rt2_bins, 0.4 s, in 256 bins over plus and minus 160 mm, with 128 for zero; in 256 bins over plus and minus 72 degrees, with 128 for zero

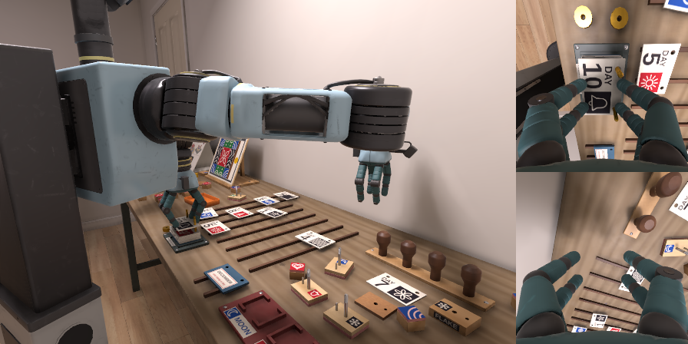R 485 -419 126, 0 0 -100, -100 3 0, 55, tips 19 -36 131, 19 36 131, -19 36 131, -19 -36 131. L 231 1 66, 0 1 -100, 91 -42 0, 38, tips 19 27 131, 19 -27 131, -19 -27 131, -19 27 131. Base. Camera -281 -607 357, 80 56 -22, 57 -82 -4

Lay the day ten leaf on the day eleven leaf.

0 128 128 128 128 128 128 128 128 128 128 128 128 128 128 128 128 128 128 128 128 128 121 128 128 128 142 128 140 129 128 113 130 128 114 130 128 143 130 128 128 128
